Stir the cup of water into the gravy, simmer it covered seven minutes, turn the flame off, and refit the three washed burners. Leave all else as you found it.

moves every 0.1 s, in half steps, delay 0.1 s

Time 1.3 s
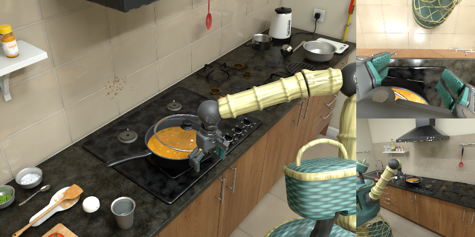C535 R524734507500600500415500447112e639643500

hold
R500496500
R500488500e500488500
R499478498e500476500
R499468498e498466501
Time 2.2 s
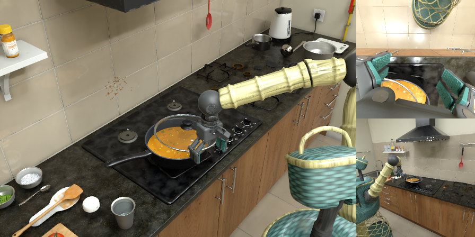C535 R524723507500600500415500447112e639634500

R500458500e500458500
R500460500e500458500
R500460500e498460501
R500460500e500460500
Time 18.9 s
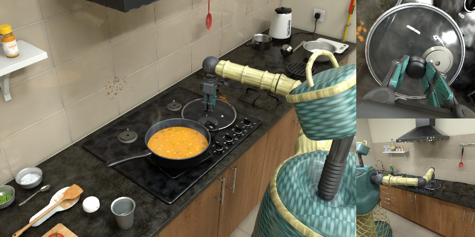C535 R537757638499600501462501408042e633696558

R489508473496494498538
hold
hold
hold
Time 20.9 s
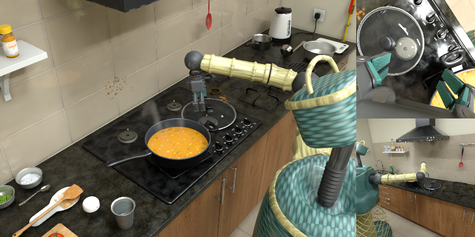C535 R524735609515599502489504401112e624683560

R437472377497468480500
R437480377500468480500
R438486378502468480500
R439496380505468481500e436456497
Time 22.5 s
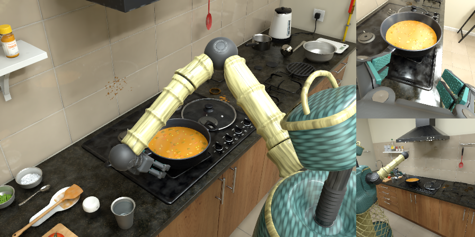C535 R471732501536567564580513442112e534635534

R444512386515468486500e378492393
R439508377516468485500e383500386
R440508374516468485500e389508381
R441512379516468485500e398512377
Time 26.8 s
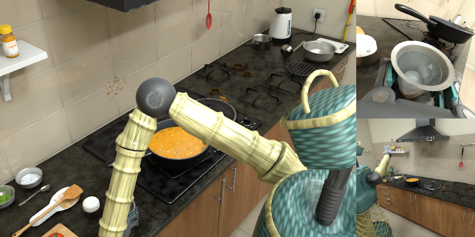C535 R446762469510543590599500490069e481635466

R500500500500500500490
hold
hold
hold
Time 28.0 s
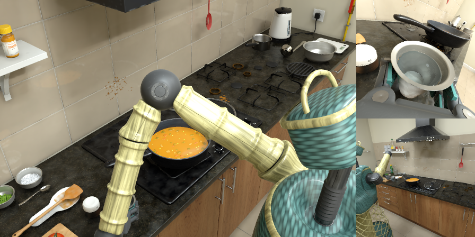C535 R447755470509543590599500490069e485630468

R522406534e563426529
R527404545e571426536
R534410553e576432542
R543432565499500498500e579444552
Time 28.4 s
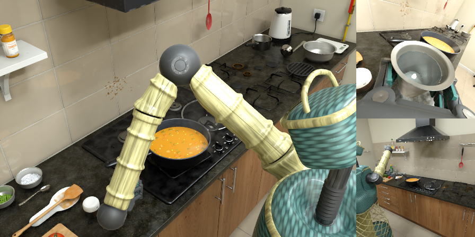C535 R452733479509543590599500490069e498614474

R550452577497500500500e578456561
R555474586496502501500e575470566
R558490590496502501500e571482569
R558500590494500499500e570488570
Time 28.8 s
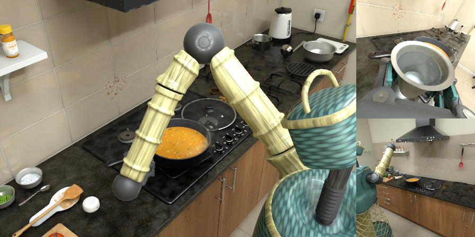C535 R463725496509546588599500490069e515604487

R559500588494500499500e574490569
R559498588496500501500e579492568
R559500588494500502500e585496566
R559500588494500502500e588498563
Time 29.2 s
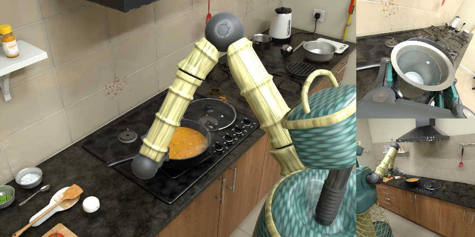C535 R476725516509549587599500490069e531602502

R559500588496500501500e590500559
R558498587494500499500e590504557
R553500581494500499500e588506551
R542510564491500502500e577512546
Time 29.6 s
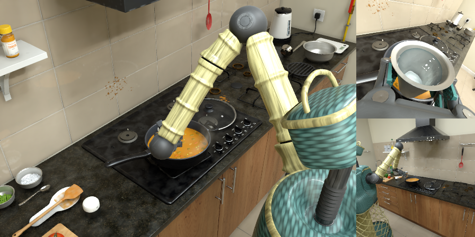C535 R488726535509553584599500490069e551602516

R529520541486502501500
R514526517481502502500
R504526499481500502500
R501516494488500501500
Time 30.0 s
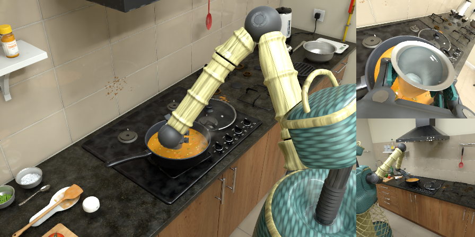C535 R494731543509563577599500489069e564606525

R499504496
hold
R500498497
R500498497
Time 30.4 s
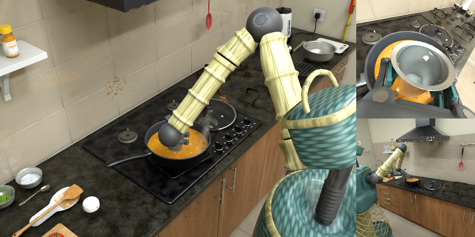C535 R494733542508566575599500489069e566607527

R499498498
hold
hold
hold
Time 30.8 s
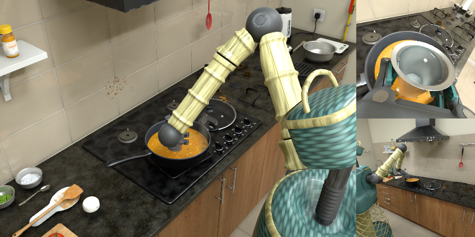C535 R494733542508566575599500489069e566607527

R499496496
hold
hold
hold
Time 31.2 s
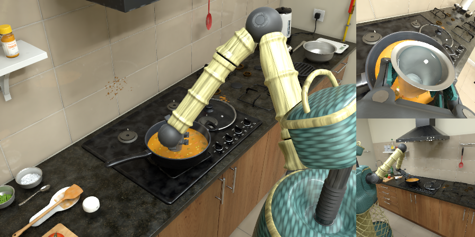C535 R493733542508565575599500489069e566607527

hold
R500498497491500502500e527510515
R501498494481500502500
R501498494478498502500
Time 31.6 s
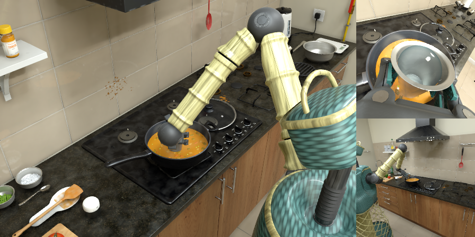C535 R493733542508569572599500489069e568608528

R499498493480498503500
R497498490480500503500
R498498491478500502500e545522525
R499498493477500503500
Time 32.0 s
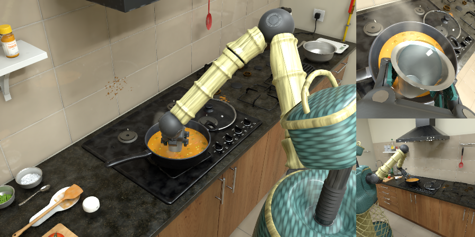C535 R493733540506579561599500490069e577610532

R501500494477500503500
R501500494478500502500
R498500494478500502500
R499500496480500503500
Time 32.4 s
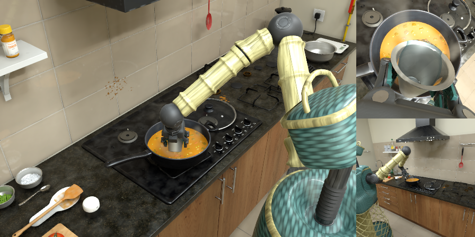C535 R493733539505589546600500490069e587616537

R500500497480500503500e538534526
R500500497477500503500
R499502496477502503500
R499504496478500502500
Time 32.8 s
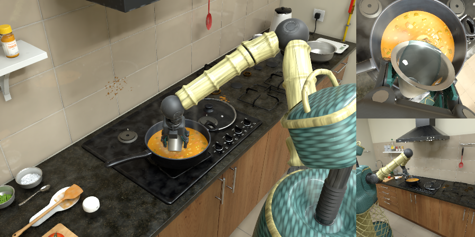C535 R493734539503594533600500490069e594622543

R500502497478500502500
R499502498478500502500
R500504500480500503500
R500504500480500503500e529546521
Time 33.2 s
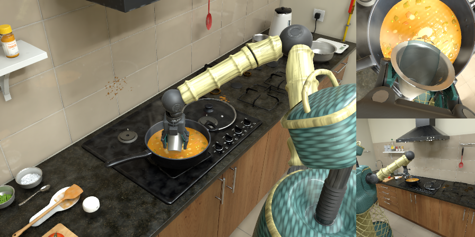C535 R493735538502599517599500490069e600630547

R502502499478500502500
R500502500478500502500
R499502498478500502500
R500498500478500502500
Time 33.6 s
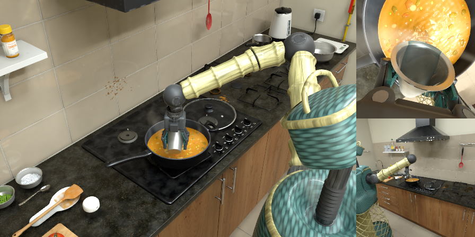C535 R493736538500600499600500490069e606639551

R501494502477502503500
R501490504478502504500
R500490503480500503500
R500490503478500502500
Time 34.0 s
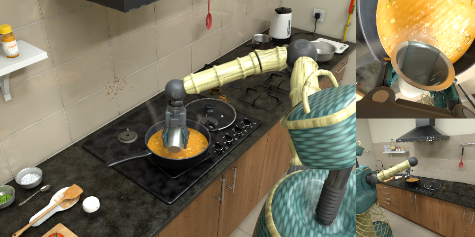C535 R493735539497598482599501489069e610647554

R500490503478500502500
R501488504477500503500
R501490504474500503500
R501488507470500503500
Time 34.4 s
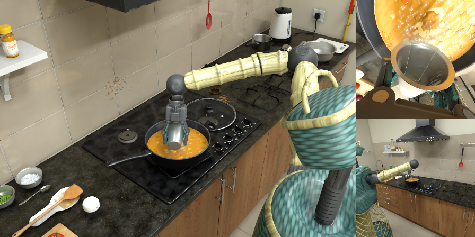C535 R493733540496594466599501489069e613654556

R500486510464500503500
R501484512461500502500
R500484513462500504500
R500484510465500504500
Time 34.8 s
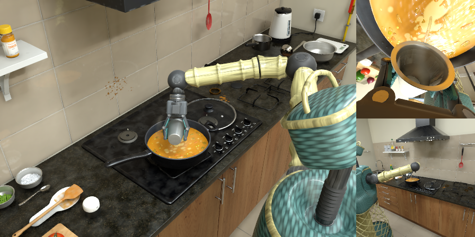C535 R494730543494581442599500490069e614662558

R501488507472500504500
R501492504484500502500
hold
hold
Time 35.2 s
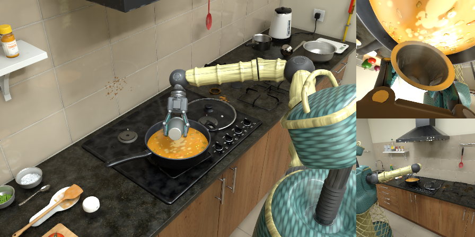C535 R494728545492570429599501490069e614666559

hold
hold
hold
hold
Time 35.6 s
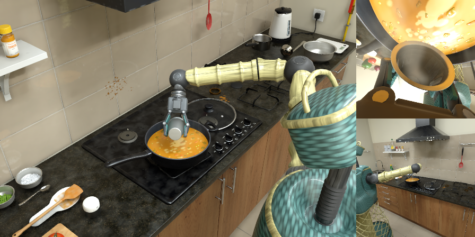C535 R494728544492570429599501490069e614666559

R499500496
hold
hold
hold
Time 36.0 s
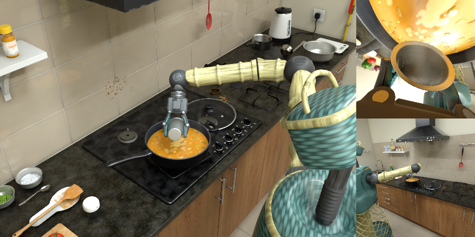C535 R494729544492570429599501490069e614666559

hold
hold
hold
hold
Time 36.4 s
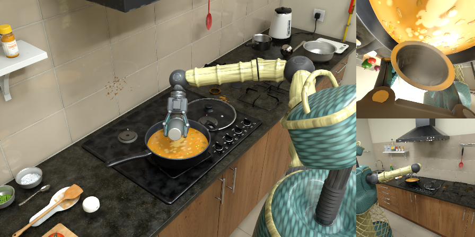C535 R494729544492570429599501489069e614666559

R501500494513500497500
R500504490528500496500e505486496
R499508483545500495500
R497510477559500494500
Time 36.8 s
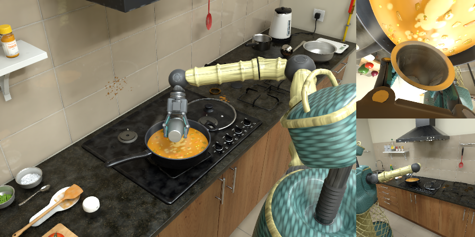C535 R494730543493579439599500489069e614664559

R496506475569500494500
R497502477572500492500e477402470
R498490481572500492500e465388462
R499478488572500492500e453378450
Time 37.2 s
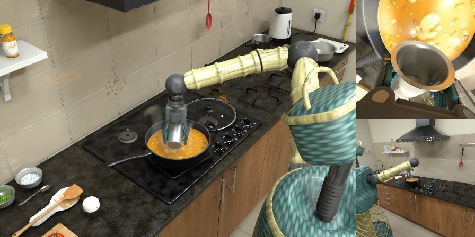C535 R494732540497598478599500489069e611648554

R498470494572498492500e440374440
R498472494572500492500e425384434
R488478484565500492500e408408440
R478484472556500494500e384418436
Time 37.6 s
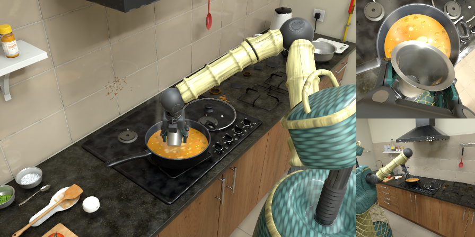C535 R493726537504593537599500489069e598621542

R466490460549500495500e362422425
R453490437543500494500e348432413
R446490421539500495500e341448404
R443494415539500495500e339462398
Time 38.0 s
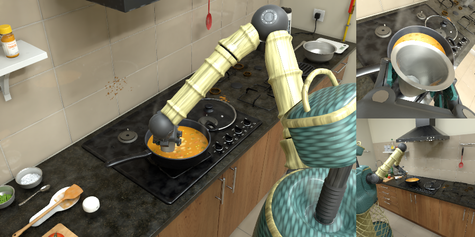C535 R486724530507576564599500489069e570605526

R444496419538498496500e342476390
R441500419535498496500e349490385
R437506407530500497500e357506386
R432514393523500497500e365522390
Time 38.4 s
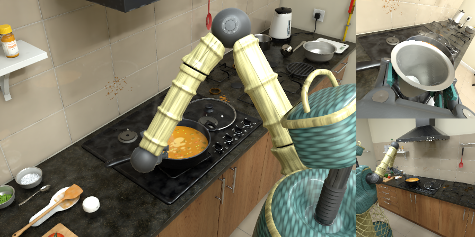C535 R474723512509555583599500490069e536599502

R429524390513500500500e385530402
R432532393504500499500e403538418
R435536394e413542428
R437542397e421546432
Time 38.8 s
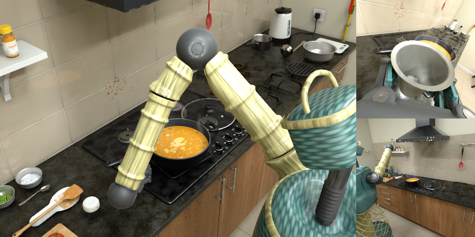C535 R457728486510544589599499489069e510605480

R446560415e423556441
R461580437e429568454
R478594469e435572472
R493598491e446570486
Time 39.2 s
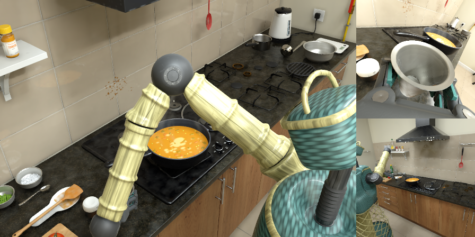C535 R446743469510544589599499489069e493618467

R500580500e461556495
R503560500e473544498
R502540499e483530501
R500528500e488522501
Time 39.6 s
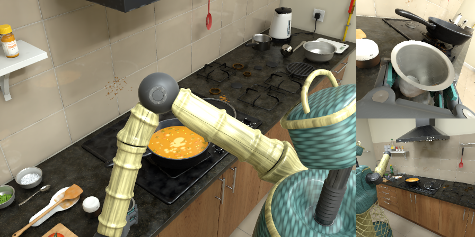C535 R446759468510544589599499489069e483631464

R501514502
R501504502
hold
hold
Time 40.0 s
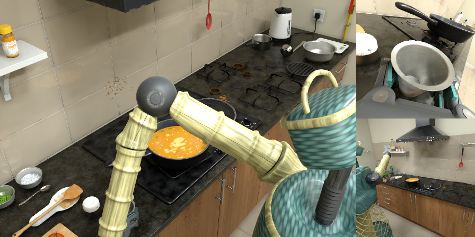C535 R446762469510545589599499490069e481634464

hold
hold
hold
hold
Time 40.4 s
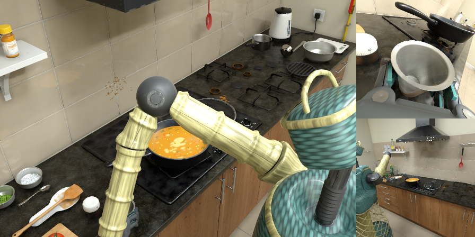C535 R446762469510545589599499490069e481634465

R498500501500500500540
R498500501500500500540
R500500500500500500540
R502500499500500500527
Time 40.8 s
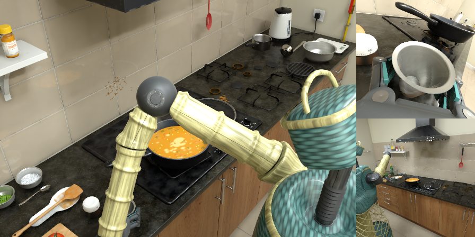C535 R446762469510545589599499490096e481634465

hold
hold
hold
hold
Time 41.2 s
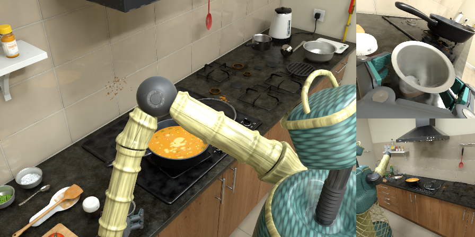C535 R446762469510545589599499490112e481634465

R500480500
R500458500
R500428500e535448508
R499406498e547434514
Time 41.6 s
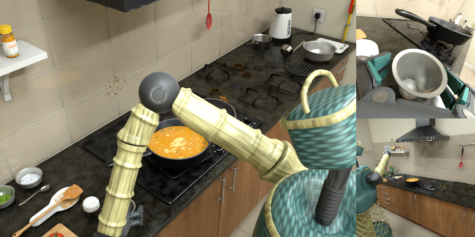C535 R446756469509545589599499490112e483630464

R489388499497502502500e556426517
R472388497492506503500e556434520
R431432490479514506500e528478529
R391484484468520507500e491528537
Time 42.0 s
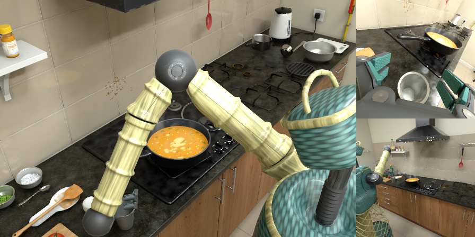C535 R442733468511549586599501487112e495615468

R368516481463522508500e468560537
R367526482462522510500e460574534
R371528482461522512500e458580528
R371528482461522515460e458582520
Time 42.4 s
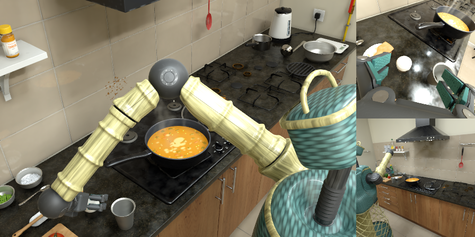C535 R415735464520572567595501470112e490626476

R367530480461522518460e457584511
R366530481462522520460e457590503
R366530478463522521500e457594493
R369530478464522523500e456596483
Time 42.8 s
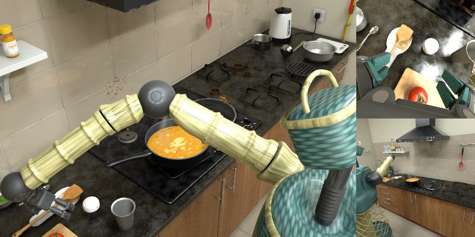C535 R386741460521589540588501453112e481644478

R367530480466522524500e458600472
R372532479467522526500e456604461
R394542484473518521473
R422552488480512516500
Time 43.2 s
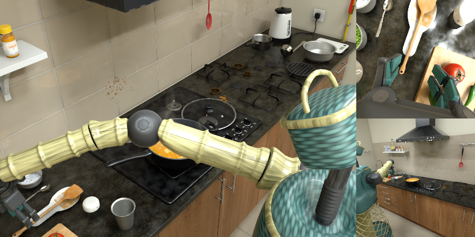C535 R359747456511598514579500439072e471666471

R457552491489506511500
R483544495
R497526500
hold
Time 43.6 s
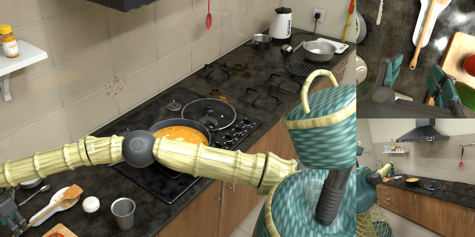C535 R351756455506600506577499436070e466680463

hold
hold
hold
hold
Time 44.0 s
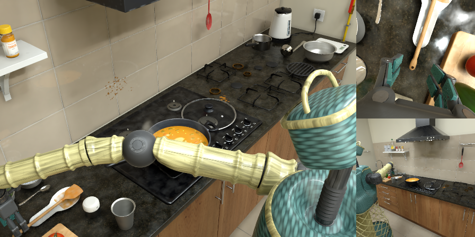C535 R351757455505600507577500436070e466680464

hold
R500510500500502500470
R498524501
R496534501
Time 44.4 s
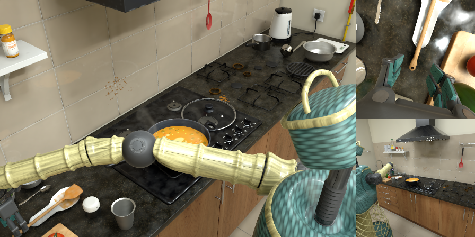C535 R351758455505600506576500435058e466681464

R493534501
R497532500
R499528498
R500524500
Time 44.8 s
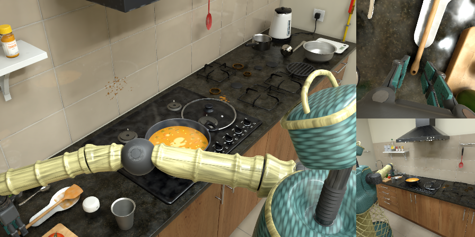C535 R350765455505600506576500435040e465687461

R502522499
R500512500
hold
hold
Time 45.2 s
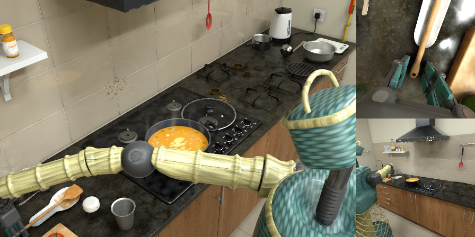C535 R350768455505600506576500435039e465689461

R500506500500500500490
R500506500500500500490
R500506500502500499490
R500506500502500499469
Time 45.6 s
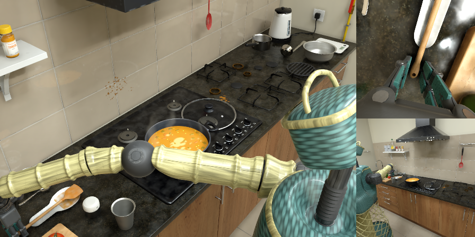C535 R350768455505600506576500435031e465689461

hold
hold
hold
hold
